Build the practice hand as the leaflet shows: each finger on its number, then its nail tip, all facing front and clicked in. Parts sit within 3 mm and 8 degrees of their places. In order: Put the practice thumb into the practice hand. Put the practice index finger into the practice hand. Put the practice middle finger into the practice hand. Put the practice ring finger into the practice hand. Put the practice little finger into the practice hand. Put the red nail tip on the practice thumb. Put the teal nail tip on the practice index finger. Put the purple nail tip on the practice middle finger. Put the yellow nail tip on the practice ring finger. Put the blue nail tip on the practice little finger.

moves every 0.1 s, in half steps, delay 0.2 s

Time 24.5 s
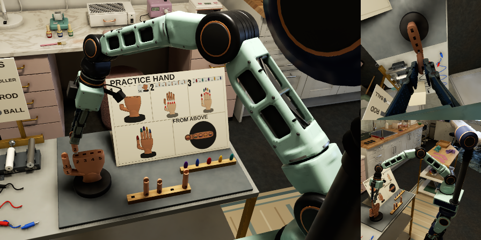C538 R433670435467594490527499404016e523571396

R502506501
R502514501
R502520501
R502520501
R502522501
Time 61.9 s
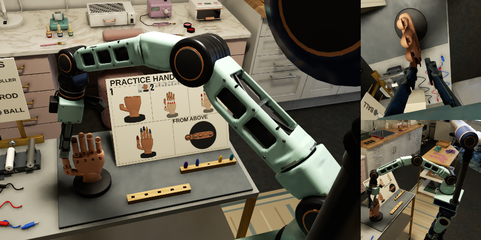C538 R424679431478597491527497404024e511583395

R500462500
R502438501
R507424501
R530420507
R558432515e545442490
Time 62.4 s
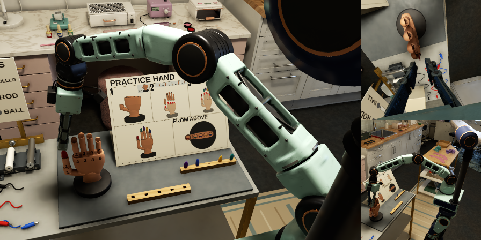C538 R425667432478597491527498404024e514578393

R583454522e559436495
R596480525499500502500e567442498
R602500528e567450501
R603508529
R600516526500500500500
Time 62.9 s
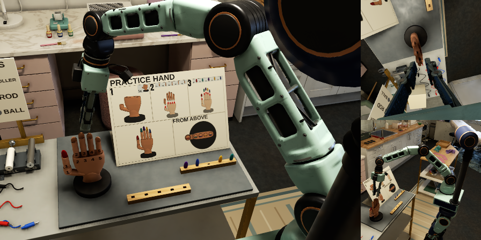C538 R447657437476597491527498404024e530562392

R599522525
R602526528
R602528528500500500500
R600532526
R599534525
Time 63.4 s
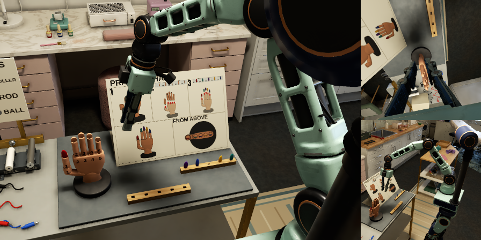C538 R474663444475597492527499404024e545555393

R595534527500500500500
R598536527
R599538525499500502500
R595538524
R593540525
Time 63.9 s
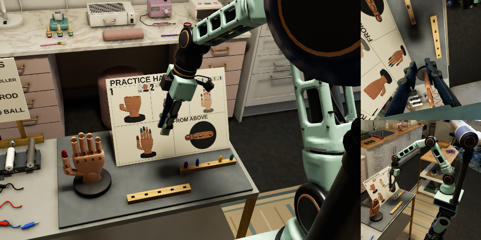C538 R501673451474596492527499404024e558554397

R596542525
R596542525500500500500
R596544525
R593544526502500501500
R593548525
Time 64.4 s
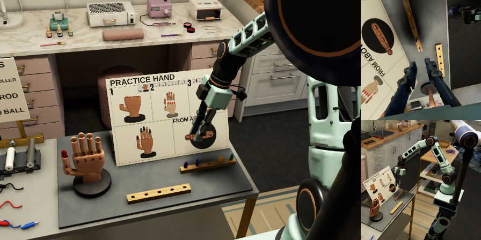C538 R529685458473596491527499404024e570558403

R592548524
R589548524e539530525
R576544519e532528521
R563538516e529526519
R541530510e521522515
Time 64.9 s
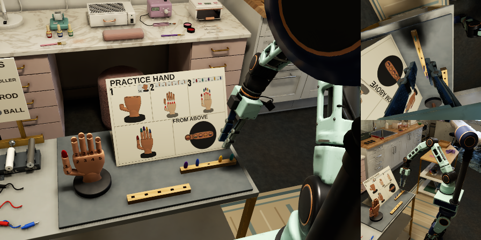C538 R552698464473596491527499404024e582566410

R525522508e512516510
R510512503e503508505
hold
hold
hold
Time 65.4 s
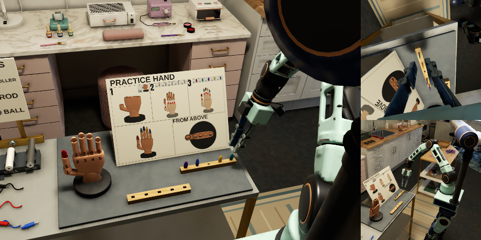C538 R557702466473596492527499404024e585569413

R498524499
R497544500502500501500
R497546500
R500530500
R500514500500500500500
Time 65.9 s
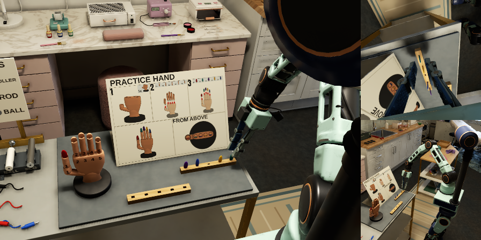C538 R556709466472596492527500404024e586574416

hold
hold
R500500500500500500476
hold
hold
hold
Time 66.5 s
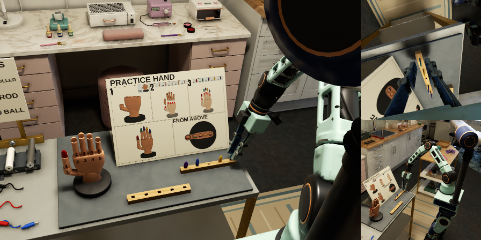C538 R556710465472596492528500404021e586575417

hold
hold
hold
hold
R500480500
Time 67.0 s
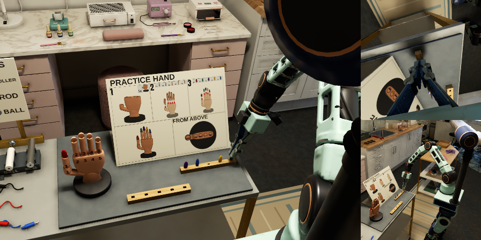C538 R556710465472596492528500404001e586575417

R500460500
R494436498
R485422496
R471410491
R455408489
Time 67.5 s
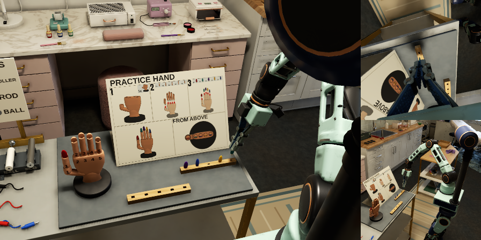C538 R555698465472596492527500404001e585567411

R440412484
R427420481e456458459
R417428478
R413436477
R408444476
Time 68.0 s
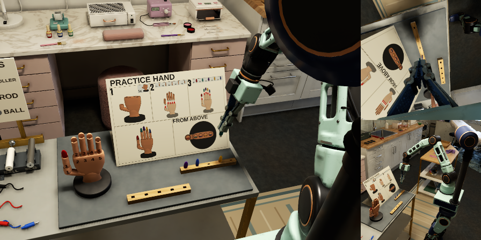C538 R536674460473596492527500404001e575554399

R404450475
R401456475
R400460474
R398464472
R397468474
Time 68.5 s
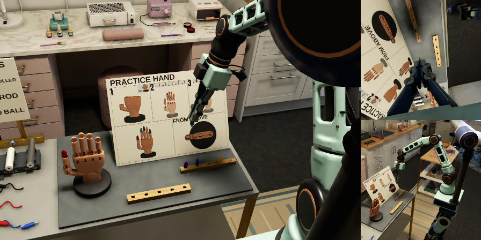C538 R512662454473596492527500404001e565550392

R397470474
R395476473
R397478471
R395480473
R395484473
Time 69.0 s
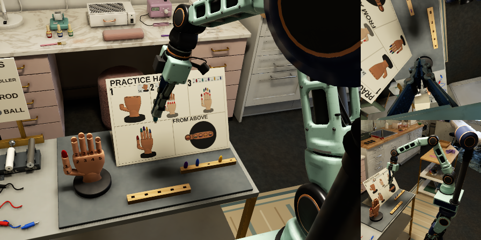C538 R484654447473596492528499404001e554550391

R392488473
R394492471
R395494473
R394498471
R395504473
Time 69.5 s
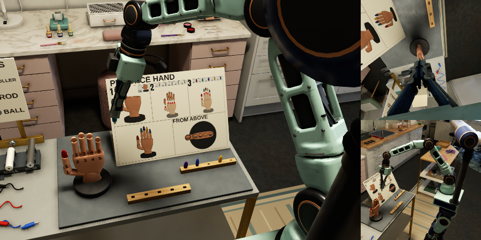C538 R456651440473596492528499404001e539557392

R411512478
R429516482
R455520489
R475518492
R491510498
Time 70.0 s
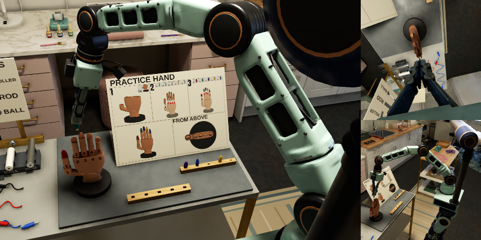C538 R434655434473596492528499404001e524567393

R498504499
hold
hold
R500512500
R500524500
R500526500
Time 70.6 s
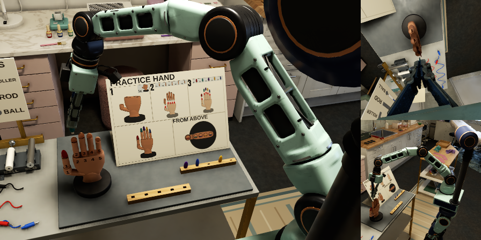C538 R433657434472596492527500404001e524568393

R500520500
R500518500
R499520502
R499520502
R500518500
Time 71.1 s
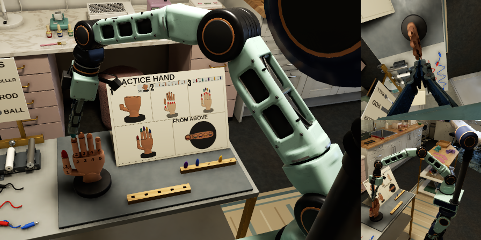C538 R433663434472596492527500404001e523570394

R503516500
R504520501
R504522501
R502520501
R500514500
